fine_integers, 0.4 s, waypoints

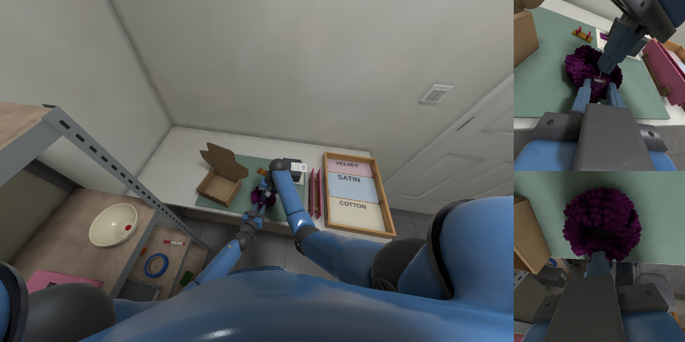R 495 -92 84, -15 27 -95, -24 -94 -23, 0. L 455 -69 61, 80 -47 -38, -44 -88 18, 32. Base. Head -7 55. Camera 102 -9 896, 57 -7 -82, -12 -99 0
49545,-9177,8420,-28516,3155,2657,0,45470,-6936,6134,22851,-3862,14580,3200,0,0,0,-1207,9594

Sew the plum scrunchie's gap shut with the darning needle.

52358,-10350,11125,-28774,3181,1858,0,45624,-6967,7086,23153,-3836,14394,3200,-5,-11,0,-1196,9595
